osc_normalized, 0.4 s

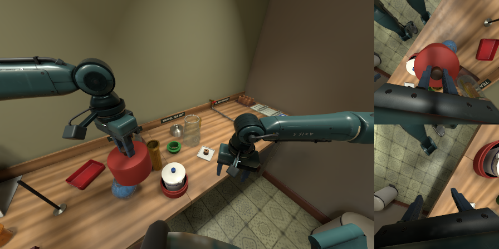R 332 -215 930, 1 0 -100, 48 88 1, 70. L 397 109 1055, -1 0 -100, 66 75 0, 26. Base. Camera 115 -17 1332, 79 -16 -59, -19 -98 0

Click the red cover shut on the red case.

[0.000, 0.000, 0.000, 0.000, 0.000, 0.000, -0.26, -0.071, -0.165, -0.005, 0.000, 0.000, 0.000, 1.00, -0.002, -0.001, 0.000]
